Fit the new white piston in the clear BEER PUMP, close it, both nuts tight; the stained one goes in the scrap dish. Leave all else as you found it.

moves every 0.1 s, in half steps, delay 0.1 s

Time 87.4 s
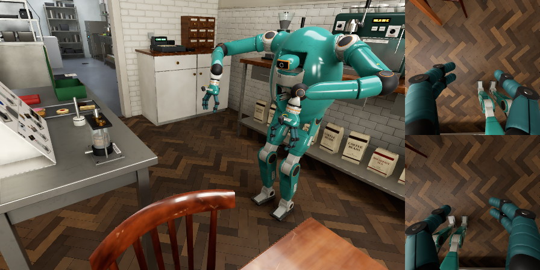C526 R514612587483597484440503580069t500452646i512536647m488539647e533535668 L589612479479597489446497584068t500548646i512463647m488463647e674543470

R513402460474468521500t500509500i500495500m500493500 L467402526492532533500t500491500i500505500m500505500
R521400463471468517500t500511500i500496500m500494500 L473400532494532533500t500489500i500505500m500505500
R527400465471468517500t500512500m500496500 L477400537494532533500t500488500i500503500m500503500
R530400467471468517500t500505500i500499500m500498500 L479398541494532533500t500495500i500502500m500502500
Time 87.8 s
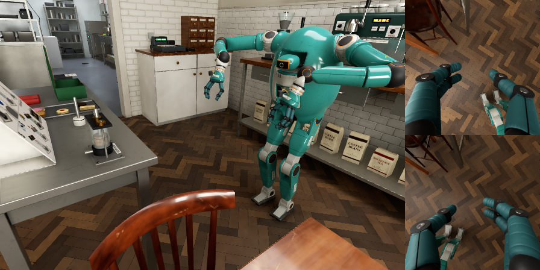C526 R516590578474588460422504562048t500463646i512527647m488528647e534527675 L581590485453588489470496595048t500537646i512472647m488472647e679535468

R533400467471466517500t500503499i500496499m500495499 L480398542494532533500t500490497i500509498m500509498
R534402468471466517500t500504500i500499500m500499500 L482400544494534533500t500495499i500501500m500501500
R533404470473468515500t500505499i500497499m500497499e513460524 L483404542496532531500t500488497i500508498m500508498
R528416473476474513500t500509498i500495499m500494498 L487418537498528528500t500499501i500497501m500497501
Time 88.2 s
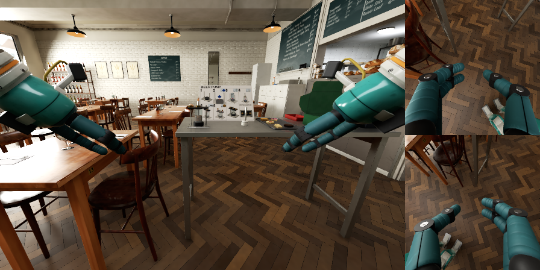C517 R545521319462573556585504553038t500470645i512524646m488524647e629473244 L454521319538573556584497447031t500527645i512478646m488478646e368481245

R468432494520478510500t500501500i500499500m500499500 L532434494520522490500t500501501
R478454496514484508500t500500501i500502501m500502501 L522454496514516492500
R488470498510490506500m500504501 L514468498510510494500
R494486498 Li500499500m500499500
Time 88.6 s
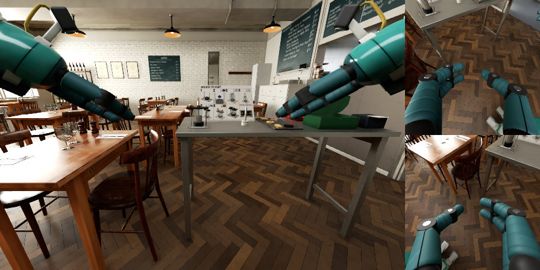C517 R538506318448561559575500566031t500474645i512522646m488522646e631467241 L461506317553561559574500433032t500525645i512476647m488476647e367477243

R498496500 L502496500
hold
hold
hold
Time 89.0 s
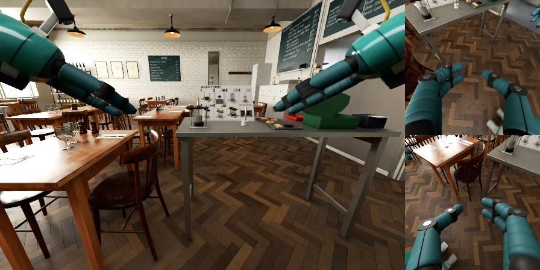C517 R537504317446559559574500568034t500474646i512524647m488525647e631467240 L462504317555559559573501431033t500526645i512475647m488475647e366476243

B504500500
B510500500
B517501500
B525501500
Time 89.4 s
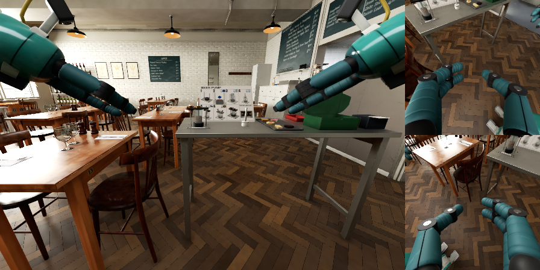C517 R537504317446559559574500568034t500474646i512524647m488525647e631467240 L462504317555559559573501432033t500526645i512475647m488475647e366477243

B532502500
B538502500
B544502501
B549502501
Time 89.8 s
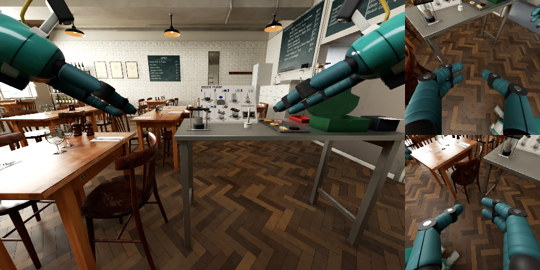C517 R537504317446559559574500567034t500474646i512524647m488525647e631467238 L462504317555559559573501432033t500526645i512475647m488475647e367477241

B554503500
B558503500
B563503500
B566503501
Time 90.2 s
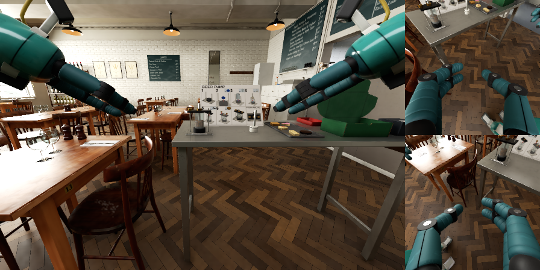C517 R537504317446559559574500567034t500474646i512524647m488525647e631467237 L462504317555559559573501432033t500526645i512475647m488475647e367477240

B568504501
B570504500
B571503500
B572503500
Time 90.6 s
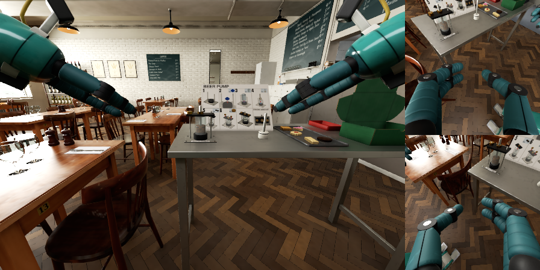C517 R537504317446559559574500568034t500474646i512524647m488525647e631467237 L462504317555559559573501432033t500526645i512475647m488475647e367476239

B571504501
B570504501
B569503500
B567503500
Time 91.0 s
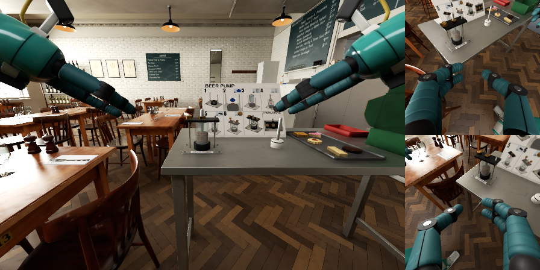C517 R537504317446560559574500568034t500474646i512524647m488525647e631467237 L462504317555559559573501431033t500526645i512475647m488475647e367476239

B563503500
B559503501
B555503501
B549503500
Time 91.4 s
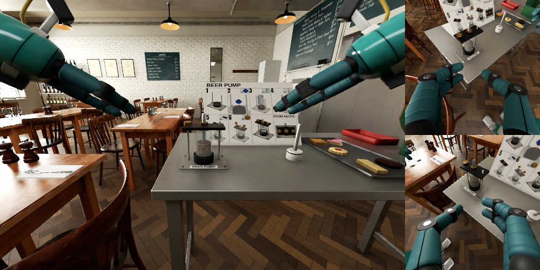C517 R537504317446560559574500568034t500474646i512524647m488525647e631467237 L462504317555559559573500431033t500526645i512475647m488475647e367476240

B544502500
B538502500
B532501500
B525501500
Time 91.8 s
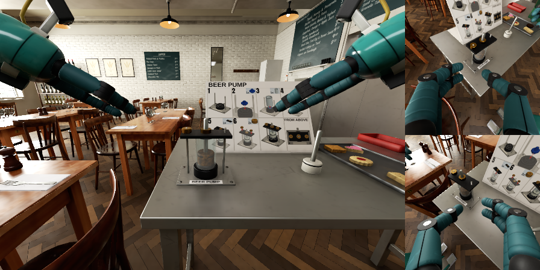C518 R537504317446560559574500568034t500474646i512524647m488525647e631467238 L462504317555559559573500431033t500526645i512475647m488475647e366476241

B518501500
B511501500
hold
hold
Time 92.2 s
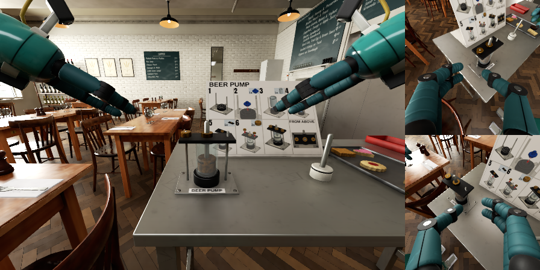C517 R537504317446560559574500568034t500474646i512524647m488525647e631467240 L462505317555559559573500431033t500526645i512475647m488475647e367476242

hold
hold
hold
hold
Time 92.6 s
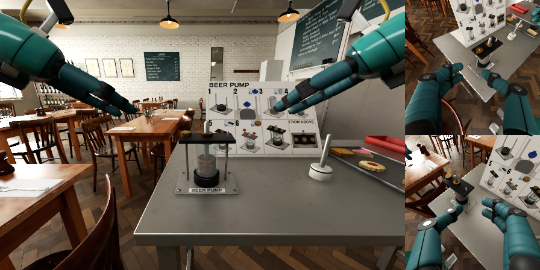C517 R537504317446559559574500568034t500474646i512524647m488525647e631467241 L462504317555559559573501431033t500526645i512475647m488475647e366476243

hold
L502498500498500502500
L514496508488498508500
L528492520478496518500
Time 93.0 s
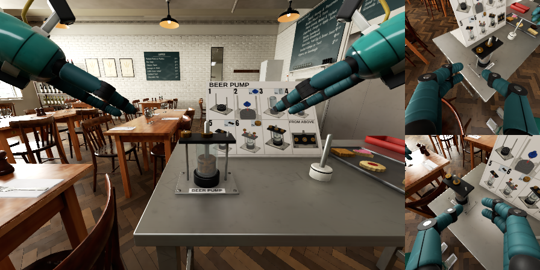C517 R537504317446559559574500568034t500474646i512524647m488525647e631467241 L462504317554561558573500432033t500526645i512475647m488475647e367476243

L544488530464492530500
L556484536454490538500
L562482536450492542500
L562484536450492542500
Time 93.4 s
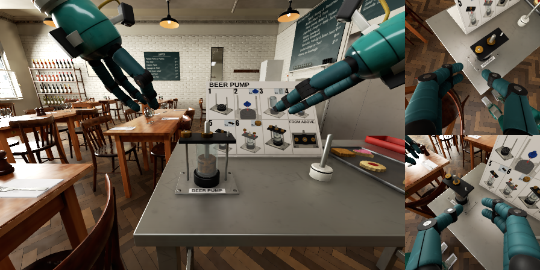C517 R537504317446560559574500567034t500474646i512524647m488525647e631467240 L472502323535585539577498436033t500526645i512475647m488475647e383473265

L556486532454490538500
L550490530458492534500
L542500530466494530500e630456535
L534520532476494520500e602470519
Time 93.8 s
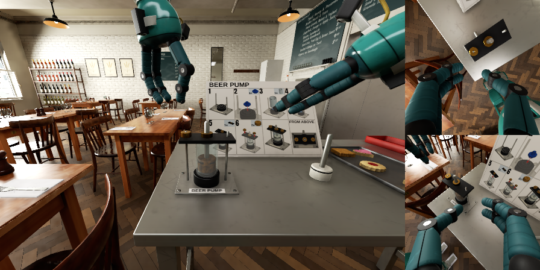C517 R537504317446560559574500567034t500474646i512524647m488525647e631467241 L484500329508599508581498441033t500526645i512475647m488475647e415463284

L524530530488496512500
L512534522
L504520514
L500510506
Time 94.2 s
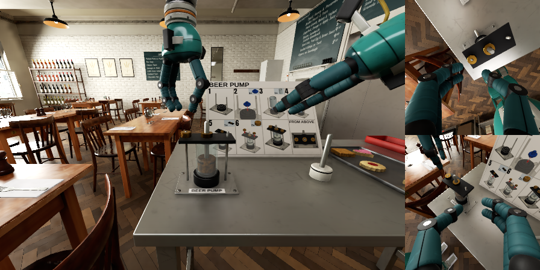C517 R537504317446560559574500567034t500474646i512524647m488525647e631467240 L488506334499600499582500443033t500526645i512475647m488475647e432460287

hold
hold
hold
L498500500
hold
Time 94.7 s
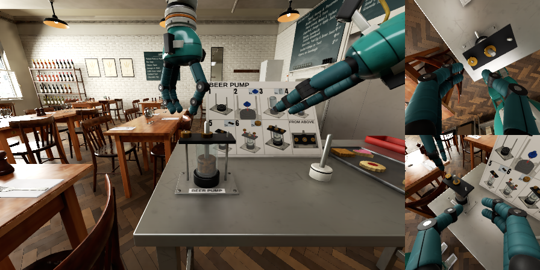C517 R537504317446559559574500568034t500474646i512524647m488525647e631467240 L488506335500600500582500443033t500526645i512475647m488475647e432461287

hold
hold
L502514502
L504530502
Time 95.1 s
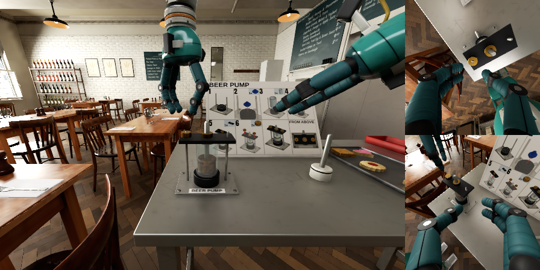C517 R537504317446559559574500568034t500474646i512524647m488525647e631467240 L488506335500600500582500443033t500526645i512475647m488475647e432461287

L504544502
L504548502
L504542500
L502534500
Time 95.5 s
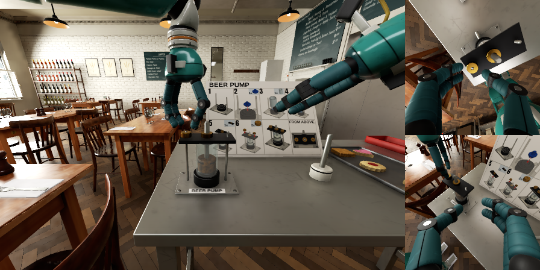C517 R537504317446560559574500568034t500474646i512524647m488525647e631467240 L489516335500600500582500443033t500526645i512475647m488475647e432465287

L500524500
L500516500
L500508500
hold
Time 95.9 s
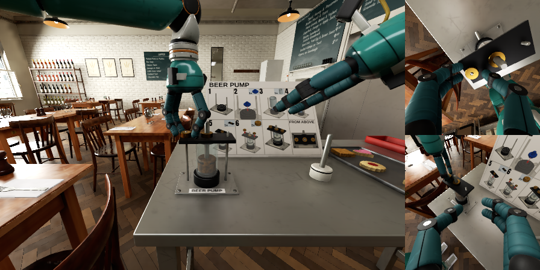C517 R537504317446559559574500568034t500474646i512524647m488525647e631467240 L489520335500600500582500443033t500526645i512475647m488475647e432468287

Lt500501500
hold
Lt500497500i500504500m500505500
L500500500t500496501i500505500
L500498500i500505500m500505500
Lt500495500i500505500m500506500
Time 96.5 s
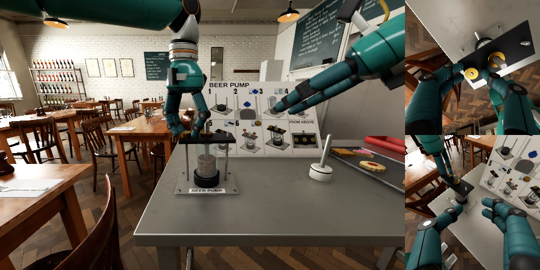C517 R537505317446560559574500568034t500474646i512524647m488525647e631467241 L489520335500600500582500443029t500524645i512477647m488478647e432468287

Lt500494500i500505500
Lt500497499i500502499m500502499
Lt500492497i500505498m500505498
Lt500489496i500507498m500508497
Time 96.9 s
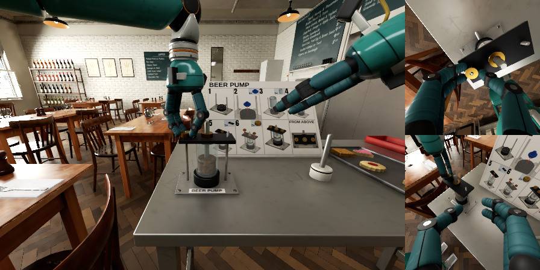C517 R537504317446559559574500568034t500474646i512524647m488525647e631467241 L489520335500600500582500443019t500519646i512482646m488483647e432468287

L500500500500492500500t500489496i500507498m500508497
L500498500500456500500i500507498m500508497
L500498502500418500500t500490496i500508497m500509497
L500498502500398500500t500492497i500506498m500507498
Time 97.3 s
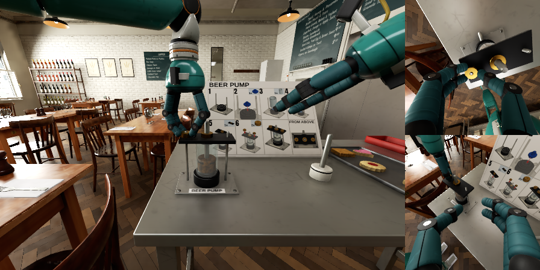C517 R537504317446559559574500568034t500474646i512524647m488525647e631467240 L489520335500600500593500462016t500517645i512484646m488484646e432468287

L498498502500394500500m500506498
L498498502498396500500t500491497i500506498m500507498
L498500500498396500500t500491497m500506498
L498498500500394502500t500490496m500507498
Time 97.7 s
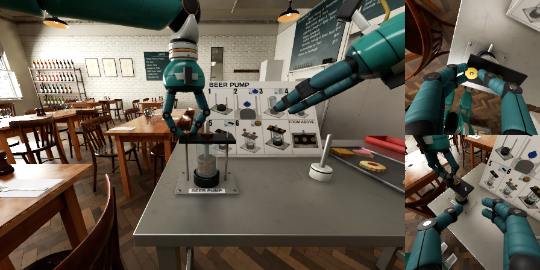C517 R537504317446559559574500568034t500474646i512524647m488525647e631467240 L489520336500600500592500538016t500517645i512484646m488484646e432468287

L498498500500394502500t500489496i500508498m500508498
L498500500500394502500t500488495i500508497m500508497
L498500500500394500500
L498498500498396500500
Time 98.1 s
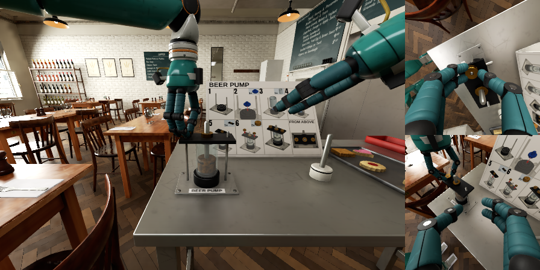C517 R537504317446559559574500568034t500474646i512524647m488525647e631467240 L489520336500600500537500593015t500517645i512485646m488485646e432467287

L498498500498396500500
L500498498500394502500
L498498498500394502500t500491497i500506498m500506498
L498498498500396500500t500497499i500502499m500502499
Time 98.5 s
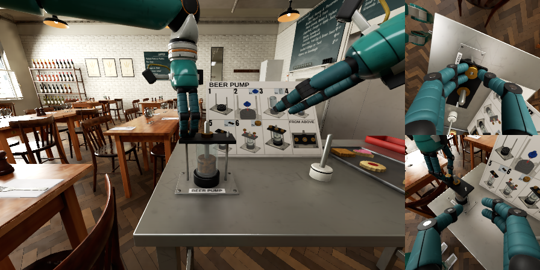C517 R537504317446559559574500568034t500474646i512524647m488525647e631467240 L488520336500600500461500592015t500517645i512485646m488485646e431467287

L500500498500402500500t500501500i500499500m500499500
L500500498498438500500t500502500i500498500m500498500
L500500500498486500500t500503500i500497500m500497500
L500500500500546500500
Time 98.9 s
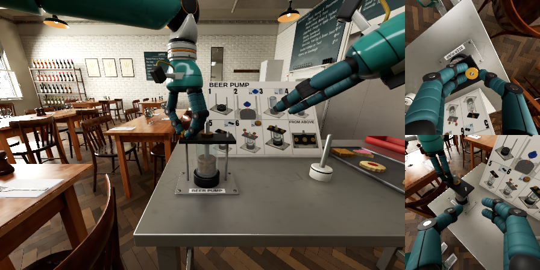C517 R537504317446559559574500568034t500474646i512524647m488525647e631467240 L488520336500600500418500557019t500520645i512483646m488482646e431467287

L502500500500594500500i500498500
L502496500500614500500t500501500i500498500m500498500
L502494500500618498500t500501500
L500492502502618498500t500501500i500498500m500498500
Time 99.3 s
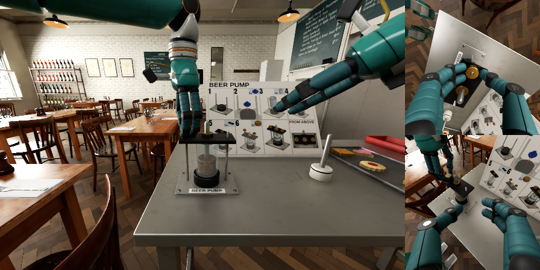C517 R537504317446560559574500568034t500474646i512524647m488525647e631467240 L488519336500600500472500596024t500521645i512480646m488480646e432467287

L500492502502620498500
L502494500500620500500
L502496498500618500500
L502498498500620498500
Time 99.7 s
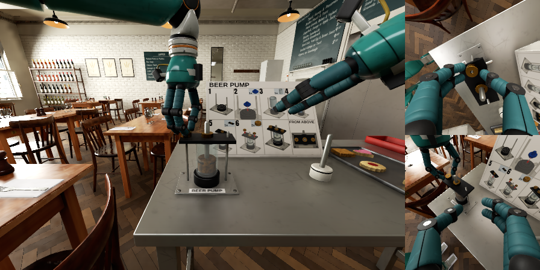C517 R537504317446560559574500568034t500474646i512524647m488525647e631467240 L489518336500600500557500582026t500522645i512479646m488479646e432466287

L500498500500618498500
L500500500502618498500
L500500498502618498500
L500500498500620500500
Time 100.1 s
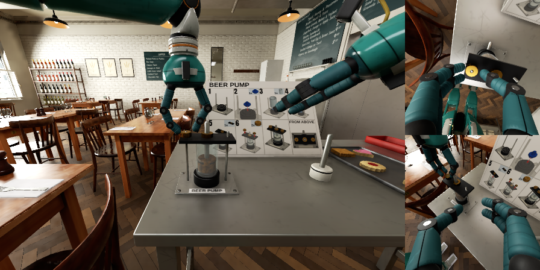C517 R537504317446559559574500568034t500474646i512524647m488525647e631467240 L489518335500600500600500508026t500522645i512479646m488479646e432466287

L500500498500620500500
L500502500500620498500
L498502500500618498500
L498504500500618498500
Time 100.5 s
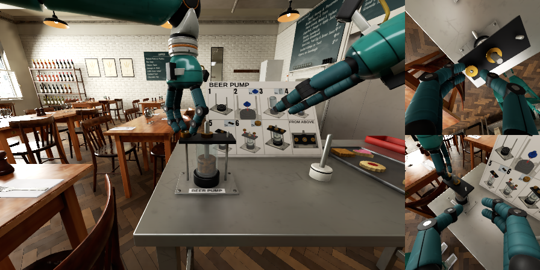C517 R537504317446559559574500568034t500474646i512524647m488525647e631467240 L489518335500600500568500427026t500522645i512479646m488479646e432466287

L500504500502618498500
L500506500502620500500
L498506500500618500500t500496500i500503500m500504500
L498506500500618500500t500495500
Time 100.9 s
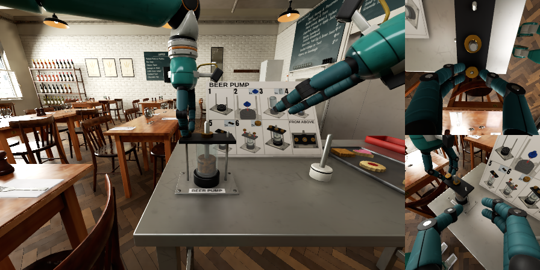C517 R537504317446559559574500568034t500474646i512524647m488525647e631467240 L489519335500600500487500401026t500522645i512479646m488479646e431467287

L498504500500612498500i500504500m500504500
L500502500500570500500t500497500i500504500m500504500
L500500500500526500500t500498499i500501500m500501500
Lt500494498i500503499m500504499
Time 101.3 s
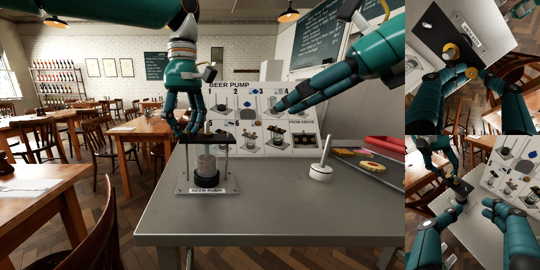C517 R537504317446559559574500568034t500474646i512524647m488525647e631467240 L488520335500600500430500429018t500518646i512483646m488483647e431467287

Lt500490496i500505498m500506497
L500500500500490500500t500489496i500506498m500507497
L502500500500450500500t500488496i500507498m500508497
L504500500500406500500i500507498
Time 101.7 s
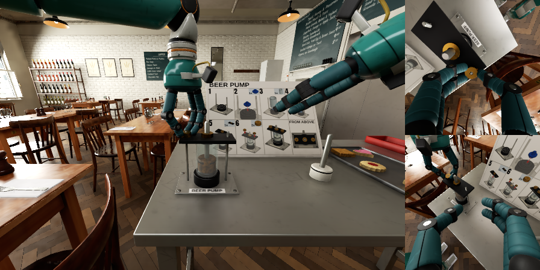C517 R537504317446560559574500568034t500474646i512524647m488525647e631467240 L488520335500600500435500424016t500517645i512483646m488484646e431467287

L504500502500386500500i500507498m500508498
L504500502500382502500t500488495m500509497
L502500502500380502500i500507498
L502500502500380500500
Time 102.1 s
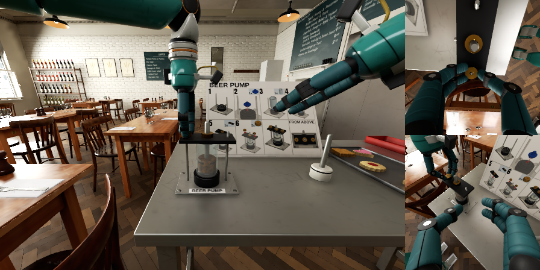C517 R537504317446559559574500568034t500474646i512524647m488525647e631467241 L489520335500600500513500401015t500517645i512484646m488484646e431467287

L502498502500382500500
L502500502500380500500e504506502
L502500504500380502500
L500500504500380502500
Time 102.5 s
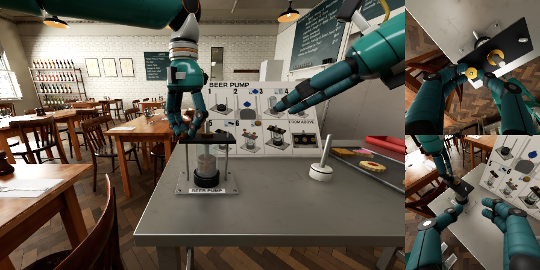C517 R537504317446559559574500568034t500474646i512524647m488525647e631467241 L489520335500600500585500448015t500516645i512484646m488484646e432467287

L500500504500382500500
L500500502500380500500
L498500502498382500500
L498500502498380500500
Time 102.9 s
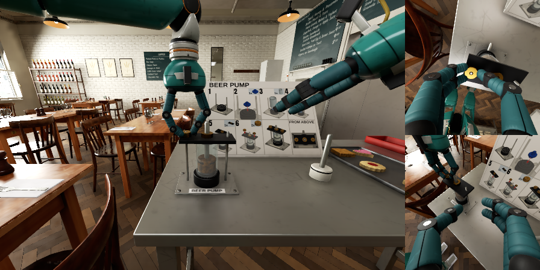C517 R537504317446559559574500568034t500474646i512524647m488525647e631467240 L489520336500600500594500533015t500516645i512484646m488484646e432468287

L498500502500380502500
L498500500500382502500
L498500500500382502500
L498500500498380500500
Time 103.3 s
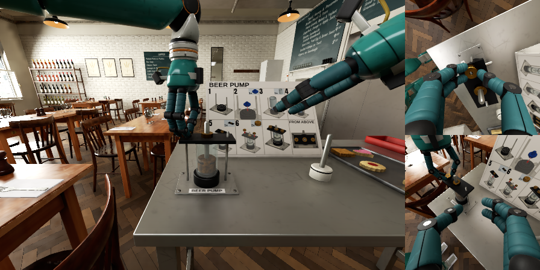C517 R537504317446559559574500568034t500474646i512524647m488525647e631467240 L489520336500600500534500594015t500516645i512484646m488484646e432467287

L498500500498380500500
L498500498500382500500t500491497i500506498m500506498
L500498498500380502500t500497499i500502499m500502499
L500500498498390502500t500501500i500499500m500499500
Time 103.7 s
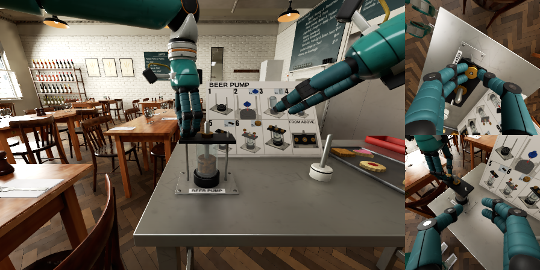C517 R537504317446560559574500568034t500474646i512524647m488525647e631467240 L488520336500600500448500585015t500517645i512484646m488484646e431467287

L500500498500430500500t500502500i500498500m500498500
L502500500500482500500t500503500i500496500m500497500
L500500500500544500500m500497500
L502500500500594500500m500498500
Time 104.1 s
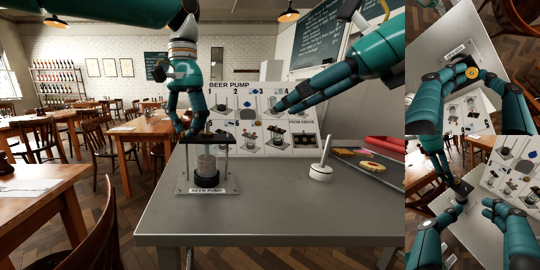C517 R537504317446559559574500568034t500474646i512524647m488525647e631467240 L488520336500600500421500561021t500520645i512481646m488481646e432467287

L500498502500616498500i500499500
L502494502500618498500t500501500m500499500
L500492500502618500500
L502492498502620500500t500502500
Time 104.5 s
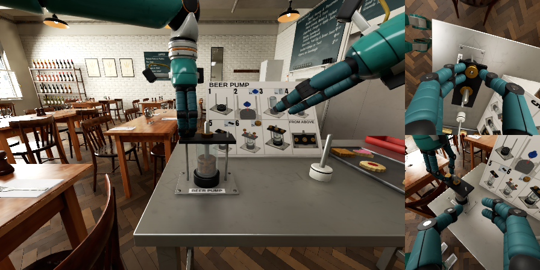C517 R537504317446559559574500568034t500474646i512524647m488525647e631467240 L489519336500600500494500600024t500521645i512480646m488480646e432467287

L500494500500618498500i500499500m500499500
L502494500500620498500
L502498500500620500500
L502498498502618500500
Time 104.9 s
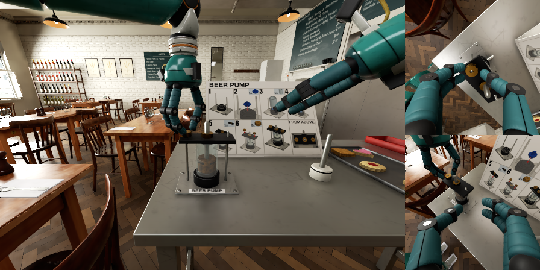C517 R537504317446559559574500568034t500474646i512524647m488525647e631467240 L489517336500600500574500567026t500523645i512479646m488479646e432466287

L500500498500618498500
L498500500500618498500
L500502500500618498500
L500500498502620498500
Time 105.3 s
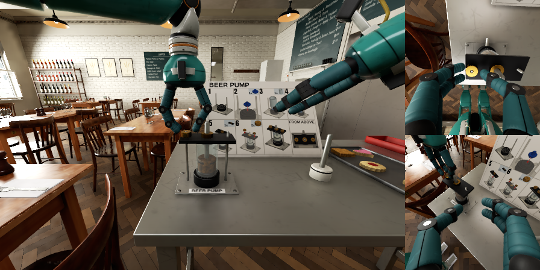C517 R537504317446559559574500568034t500474646i512524647m488525647e631467240 L489517336500600500599500485027t500523645i512479646m488479646e432466287

L500500498502618500500
L498502500500618500500
L500504500500618500500
L500506500500620498500
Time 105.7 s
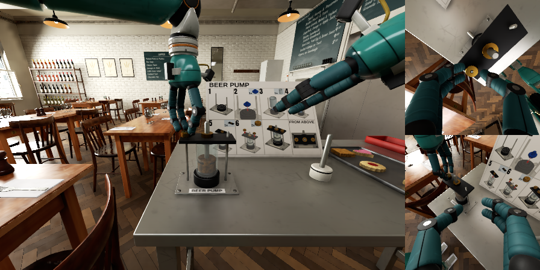C517 R537504317446559559574500568034t500474646i512524647m488525647e631467240 L489518335500600500551500414027t500523645i512479646m488479646e432466287

L498506500500618498500
L498508500500618498500t500496500i500503500m500503500
L498506500500618500500t500495500m500504500
L500504500502610500500i500504500
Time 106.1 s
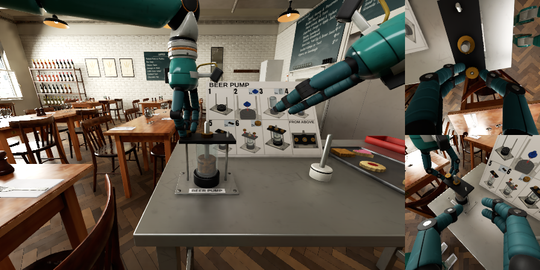C517 R537504317446559559574500568034t500474646i512524647m488525647e631467240 L489519335500600500465500406024t500521645i512480646m488480646e431467287

L500500500500570500500t500497500i500504500m500504500
L498500500500526500500t500498499i500499500m500499500
Lt500494498i500502499m500503499
Lt500491496i500504498m500505498
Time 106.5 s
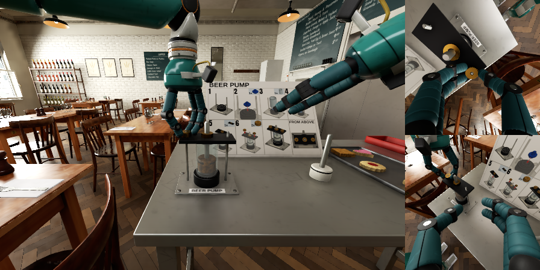C517 R537504317446559559574500568034t500474646i512524647m488525647e631467240 L488519335500600500430500429019t500519646i512482646m488482646e431467287

L502500500500492500500t500495498i500502499m500503499
L502500502500450500500t500494498i500503500m500504499
L502500500500406500500t500493498m500505499
L502500500500386500500t500491497i500504499
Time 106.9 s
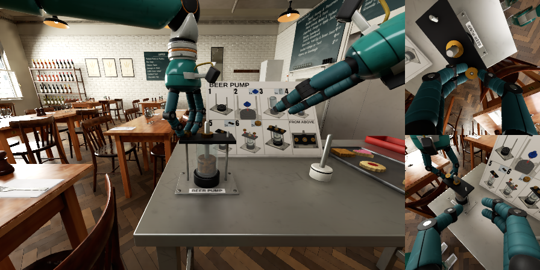C517 R537504317446559559574500568034t500474646i512524647m488525647e631467241 L488520335500600500450500414017t500518645i512484646m488483646e431467287

L502500500498382500500t500490496i500505498m500506498
L502500502498380502500t500489496i500506498m500507498e504506502
L502500502500380502500t500488495i500506498m500508497
L502500502500380502500
